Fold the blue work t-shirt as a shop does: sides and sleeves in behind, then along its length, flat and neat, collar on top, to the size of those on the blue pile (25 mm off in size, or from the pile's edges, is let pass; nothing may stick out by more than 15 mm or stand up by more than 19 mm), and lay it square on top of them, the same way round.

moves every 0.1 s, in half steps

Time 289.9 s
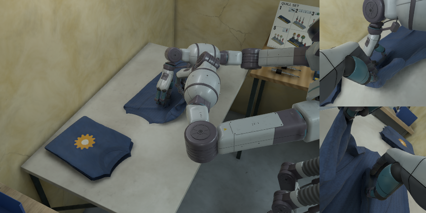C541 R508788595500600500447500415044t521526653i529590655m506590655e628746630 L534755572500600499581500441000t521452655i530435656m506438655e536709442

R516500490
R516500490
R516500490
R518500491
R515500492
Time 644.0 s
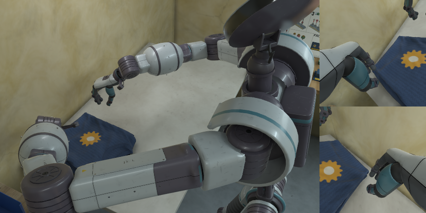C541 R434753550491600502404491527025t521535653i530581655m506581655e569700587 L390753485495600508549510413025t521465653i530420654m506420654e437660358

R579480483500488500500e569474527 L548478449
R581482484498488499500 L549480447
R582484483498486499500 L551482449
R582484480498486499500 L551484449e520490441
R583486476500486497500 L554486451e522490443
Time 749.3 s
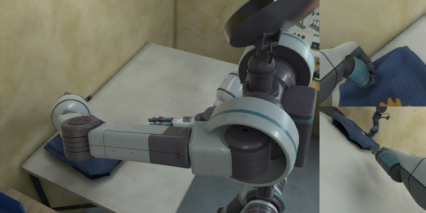C541 R515797534460590517411457515035t572628591i538677620m506689626e632697587 L391781531509599494581489443001t521457654i530434655m506437655e441677419

L499496502
L499494502
L497492500
L496492502
L496494502
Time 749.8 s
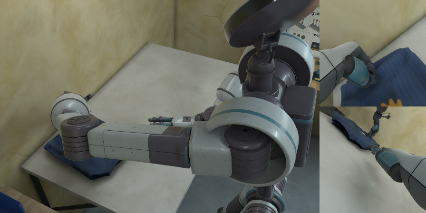C541 R515797534460590517411457515035t572628591i538677620m506689626e632697587 L390780531509599494581489443001t521457654i530434655m506437655e441676418

L496496505
L495500503
L493500505
L493500505
L492500506
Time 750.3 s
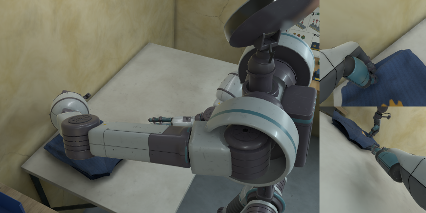C541 R515797534460590517411457515035t572628591i538677620m506689626e632697587 L389779532509599494581489443001t521457654i530434655m506437655e441676420

L489500507
L489502507
L489500507
L491500505
L492500504
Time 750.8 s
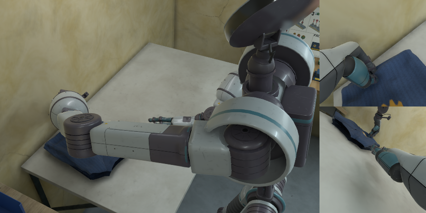C541 R515797534460590517411457515035t572628591i538677620m506689626e632697587 L386779533509599494581489443001t521457654i530434655m506437655e443678422

L495500503
hold
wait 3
L499500502
hold
L499502502502500501500
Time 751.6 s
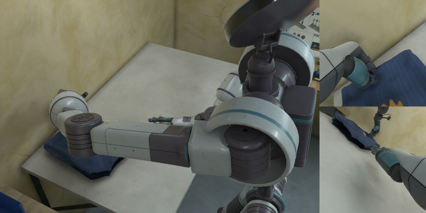C541 R515797534460590517411457515035t572628591i538677620m506689626e632697587 L386779534509599494581489443001t521457654i530434655m506437655e443678423

L499502502
L497502503502500501500
L496500505502500501500
L498502506502500501500
L498502506503500503500
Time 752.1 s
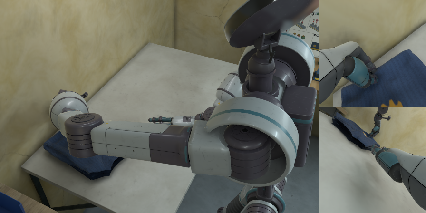C541 R515797534460590517411457515035t572628591i538677620m506689626e632697587 L385779535507600495582491443001t521457654i530434655m506437655e443678423

L495502506e502496507
L493504505
L495502506500500503500
L496504505502500504500
L496502505
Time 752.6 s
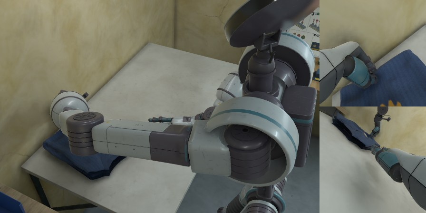C541 R515797534460590517411457515035t572628591i538677620m506689626e632697587 L384780536505600496582494443001t521457654i530434655m506437655e444678425

hold
L497502503502500501500
hold
hold
hold
L498500499
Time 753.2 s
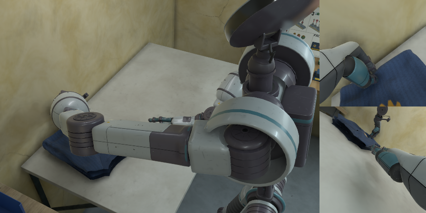C541 R515797534460590517411457515035t572628591i538677620m506689626e632697587 L383780537504600497582495442001t521457654i530434655m506437655e444679425

hold
Lt501486495i499506497m500502497
L500498500t500499498i500494499m500489499
Lt500508499i500485500m500480501
Lt500510500i500484500m501483500
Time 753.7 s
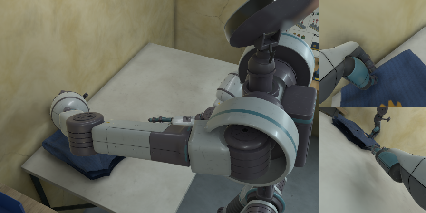C541 R515797534460590517411457515035t572628591i538677620m506689626e632697587 L383780537504600497582495442016t521460653i530425655m506423655e444678424

Lt500510501
Lt500504501i500496500m500498499
hold
Lt500499500i500501500
hold
L499498502
hold
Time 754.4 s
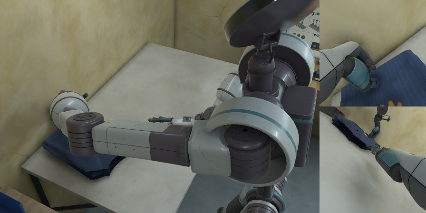C541 R515797534460590517411457515035t572628591i538677620m506689626e632697587 L383780537504600498582495443028t521466653i530418655m506418655e444678425

hold
L500498500
hold
L500496500
hold
hold
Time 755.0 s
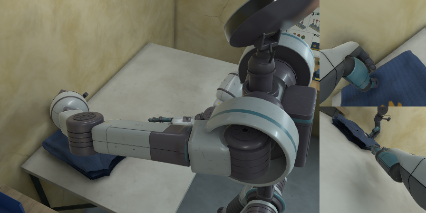C541 R515797534460590517411457515035t572628591i538677620m506689626e632697587 L383779537504600497582495442028t521466653i530418655m506418655e444678425

L500498500
hold
hold
hold
L500498500
L500494500
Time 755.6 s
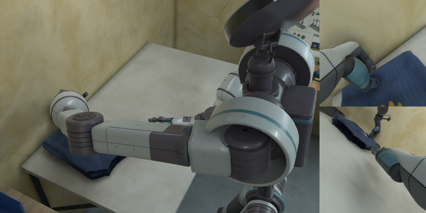C541 R515797534460590517411457515035t572628591i538677620m506689626e632697587 L383779537504600497582495443028t521466653i530418655m506418655e444678424

L500488500
L500484500502500501500
L500480500
L500478500500500503500
L501476498500500503500
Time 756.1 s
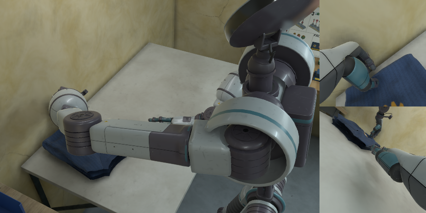C541 R515797534460590517411457515035t572628591i538677620m506689626e632697587 L383774537503600498582497443028t521466653i530418655m506418655e442675423

L504478498
L505478497502500501500
L505478497502500501500
L508478494502500501500e492476485
L509478495502500501500
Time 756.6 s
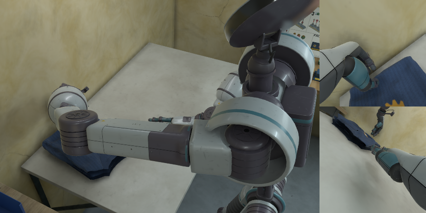C541 R515797534460590517411457515035t572628591i538677620m506689626e632697587 L385769536501600499582499443028t521466653i530418655m506418655e441671419

L509480495502500501500
L509484495502500501500
L507488495
L505492497
hold
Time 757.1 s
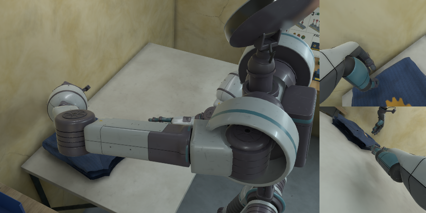C541 R515797534460590517411457515035t572628591i538677620m506689626e632697587 L386765535500600500582500443028t521466653i530418655m506418655e439668416

hold
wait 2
L504492493
L509486484
L513474469498502499500
L516468459
